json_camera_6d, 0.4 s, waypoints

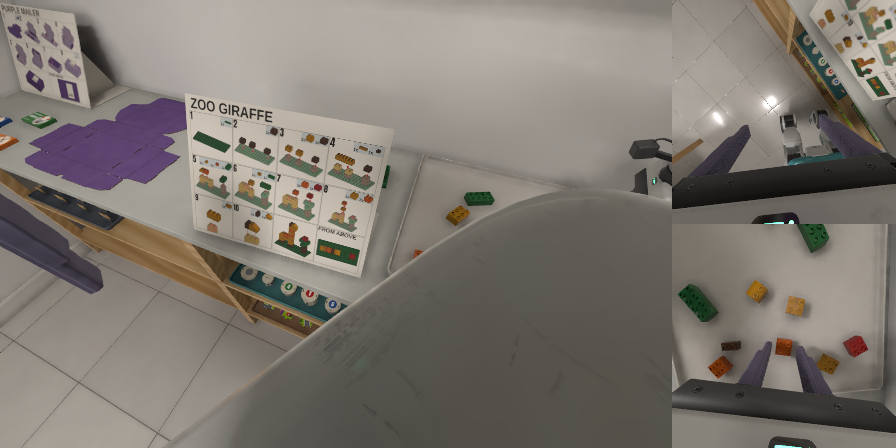R 549 25 550, -10 56 82, 58 -63 51, 45. L -277 79 198, 0 62 78, 80 -47 37, 128. Base. Head -37 52. Camera 499, 0 -62 -78
{"right": {"position": [0.549, 0.025, 0.550], "rotation": [-0.805, -0.530, 0.266, 0.584, -0.635, 0.505], "gripper": 0.045}, "left": {"position": [-0.277, 0.079, 0.198], "rotation": [-0.604, -0.624, 0.496, 0.797, -0.474, 0.374], "gripper": 0.128}, "base": [0.000, 0.000, 0.000], "head": [-0.648, 0.902]}

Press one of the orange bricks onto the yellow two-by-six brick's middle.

{"right": {"position": [0.549, 0.029, 0.555], "rotation": [-0.808, -0.527, 0.264, 0.581, -0.638, 0.506], "gripper": 0.045}, "left": {"position": [-0.277, 0.079, 0.198], "rotation": [-0.603, -0.625, 0.495, 0.797, -0.474, 0.374], "gripper": 0.128}, "base": [0.000, 0.000, 0.000], "head": [-0.647, 0.901]}
